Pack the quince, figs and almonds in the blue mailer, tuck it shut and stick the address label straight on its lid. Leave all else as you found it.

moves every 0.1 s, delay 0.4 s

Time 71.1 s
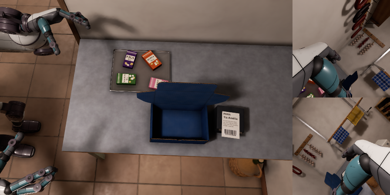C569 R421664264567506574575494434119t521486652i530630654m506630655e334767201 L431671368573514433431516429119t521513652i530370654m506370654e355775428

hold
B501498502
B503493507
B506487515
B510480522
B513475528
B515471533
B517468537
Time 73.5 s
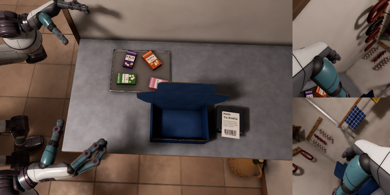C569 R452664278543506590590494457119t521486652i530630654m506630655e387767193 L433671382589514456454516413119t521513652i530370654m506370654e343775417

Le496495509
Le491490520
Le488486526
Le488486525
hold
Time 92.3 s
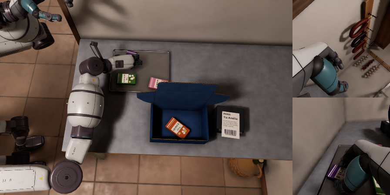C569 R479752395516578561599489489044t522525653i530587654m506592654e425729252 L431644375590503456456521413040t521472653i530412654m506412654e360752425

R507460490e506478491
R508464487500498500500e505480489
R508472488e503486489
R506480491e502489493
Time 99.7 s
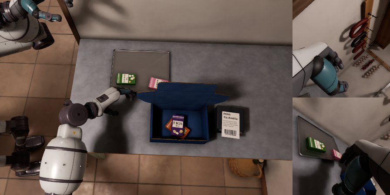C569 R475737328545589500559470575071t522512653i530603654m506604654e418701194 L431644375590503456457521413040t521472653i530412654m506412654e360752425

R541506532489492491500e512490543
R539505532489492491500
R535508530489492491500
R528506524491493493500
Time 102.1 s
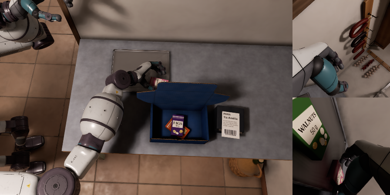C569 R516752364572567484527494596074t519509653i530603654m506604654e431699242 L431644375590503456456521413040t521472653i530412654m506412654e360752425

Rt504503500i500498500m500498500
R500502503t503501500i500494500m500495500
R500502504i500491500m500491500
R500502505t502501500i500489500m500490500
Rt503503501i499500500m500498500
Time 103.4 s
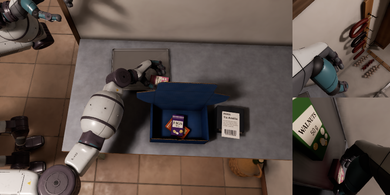C569 R516752366572567484527494596059t518515653i529593654m506597654e431700243 L431644375590503456456521413040t521472653i530412654m506412654e360752425

R500489500
R499484500t500511499i500490499m500494500
R495481501t500511498i500488498m500495499e501487499
R491481502t500512498m500496500e501486499
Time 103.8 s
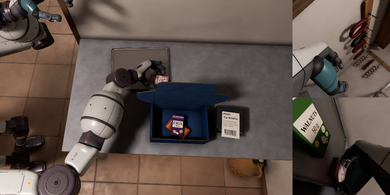C569 R516752366572567484527494596053t520520653i530592654m506595654e431700243 L431644375590503456456521413040t521472653i530412654m506412654e360752425

R489483502i499487498
R490486502
R494492501
R498497500
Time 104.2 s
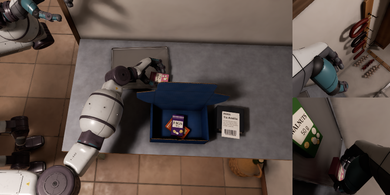C569 R515746366572567484527493596047t520522653i530592655m506588653e431696243 L431644375590503456456521413040t521472653i530412654m506412654e360752425

hold
hold
R492499491
R482497481500501500500
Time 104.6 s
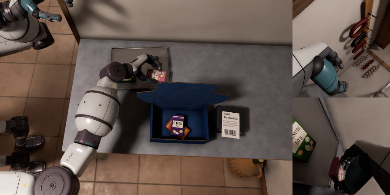C569 R511740367572567484527493596046t519522653i530591655m506586654e431693242 L431644375590503456456521413040t521472653i530412654m506412654e360752425

R474495469e496495465
R469494462500501501500e494493458
R467494457500502501500e491495453
R466495456e489496453
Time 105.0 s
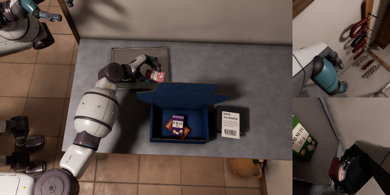C569 R509740364572567484527493596046t519522653i530591655m506586654e431693240 L431644375590503456456521413040t521472653i530412654m506412654e360752425

R468495455e487496454
R469495454499502501500e485496453
R473493451e482495453
R477491450500502502500e479494452
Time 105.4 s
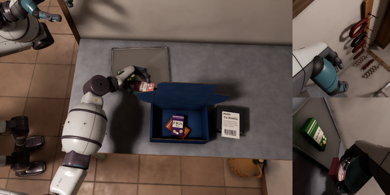C569 R495738348572568483529493595046t519522653i530591655m506586654e429691222 L431644375590503456456521413040t521472653i530412654m506412654e360752425

R486488449500503502500e478492455
R497485449e476491456
R516483456499502501500e480489467
R533480465500503501500e487487481
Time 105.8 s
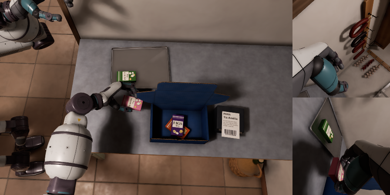C569 R483735327571568482531493595046t519522653i530591655m506586654e422690202 L431644375590503456456521413040t521472653i530412654m506412654e360752425

R545483477500503502500e497489497
R552487487e504493507
R555493495500502501500e510495516
R555497499e512497520
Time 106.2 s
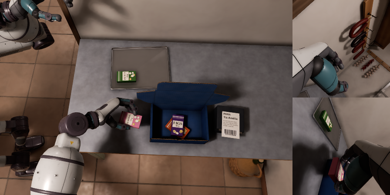C569 R485728307570569480534493594046t519522653i530591655m506586654e413686183 L431644375590503456456522413040t521472653i530412654m506412654e360752425

R555501503500502500500e515500526
R555504505500502500500e516503529
R553509508500502500500e517504533
R548514509501502500500e515506532
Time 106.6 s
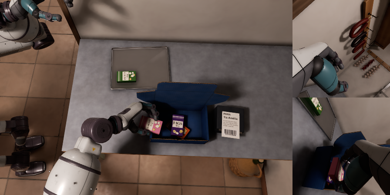C569 R507724302567571478537494593046t519522653i530591655m506586654e414683185 L431644375590503456457521413040t521472653i530412654m506412654e360752425

R531526507e510513522
R512537503500500499500e505518510
R501536500
R499526500
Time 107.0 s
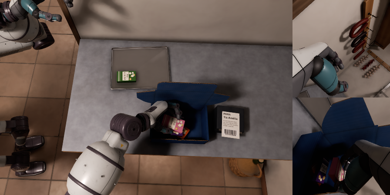C569 R531726305566571476540494592046t519522653i530591655m506586654e421683198 L431644375590503456457521412040t521472653i530412654m506412654e360752425

R499513500
hold
R500500500
hold
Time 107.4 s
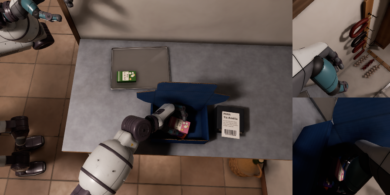C569 R536740306566571476540494591046t519522653i530591655m506586654e423689204 L431644375590503456456521413040t521472653i530412654m506412654e360752425

hold
hold
Rt501506500i500494499
R500501500t500501500i500499500
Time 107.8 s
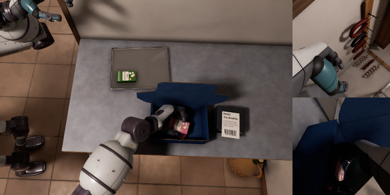C569 R536742306566571476540494591046t519522653i530591655m506586654e423692204 L431644375590503456456521413040t521472653i530412654m506412654e360752425

Rt500499500i500501500m500501500
R500498500
R500487500t500499500i500501500m500502500
R500474500i500501500m500502500
R495461498501501501500t500496500i500505500m500506500e498480496
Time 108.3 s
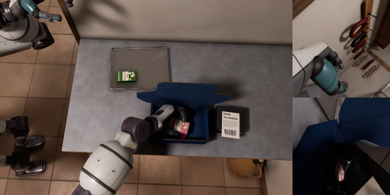C569 R536742306566571476540494591047t519521653i530591655m506586654e423692204 L431644375590503456456521413040t521472653i530412654m506412654e360752425

R488456495503502503500t501493500i500508500m500512501e495477490
R474462488507504506500t502492500i500509500m500514501e489483477
R461474481511506509500t502495500e484490467
R455481478513507511500t502499500e480494462
